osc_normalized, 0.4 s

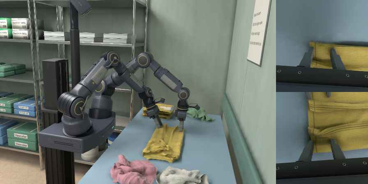R 447 189 859, 46 0 -89, -1 -100 0, 41. L 583 187 857, 0 0 -100, -1 -100 0, 41. Base. Camera 664 -1173 1409, -25 94 -24, 96 27 3

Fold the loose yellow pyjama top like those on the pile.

[0.005, -0.002, -0.017, 0.000, 0.000, 0.000, 0.37, -0.004, -0.001, -0.011, 0.000, 0.000, 0.000, 0.39, 0.000, 0.000, 0.000]
